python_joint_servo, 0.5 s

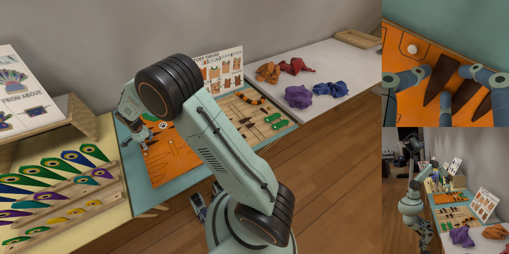R joints -26 37 93 -6 40 37, 459 244 41, 0 1 -100, 99 -10 0, 44, tips 0 -31 147, 25 15 146, -26 15 147. Torso joints 216. Base. Head -28 55. Camera 39 176 692, 50 -27 -82, -47 -88 0
arm.servo_j([-0.461, 0.650, 1.627, -0.113, 0.704, 0.641])
arm.gripper.move(0.044)
arm.move_thumb(0.000, -0.031, 0.147)
arm.move_index(0.025, 0.015, 0.146)
arm.move_middle(-0.026, 0.015, 0.147)
torso.move(0.216)
base.move(0.000, 0.000, 0.000)
head.move(-0.492, 0.967)

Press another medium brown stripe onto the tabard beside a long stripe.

arm.servo_j([-0.467, 0.598, 1.702, -0.117, 0.682, 0.652])
arm.gripper.move(0.045)
arm.move_index(0.027, 0.015, 0.146)
